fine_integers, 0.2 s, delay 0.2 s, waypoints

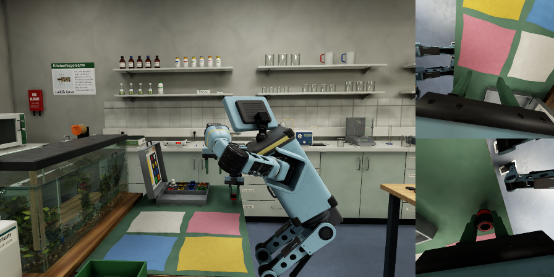R 296 -17 47, 4 26 -96, -99 15 0, 31. L 400 199 254, 1 -1 -100, 100 -1 1, 55. Base. Camera 313 1511 579, 9 -99 -12, -100 -9 -1
29640,-1694,4686,-19083,22228,2592,3082,39970,19932,25432,22218,22075,39,5538,0,0,0

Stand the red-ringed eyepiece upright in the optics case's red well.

30417,-2075,10702,-19082,22237,2595,1624,39944,19925,25444,22216,22074,40,5538,12,28,-4
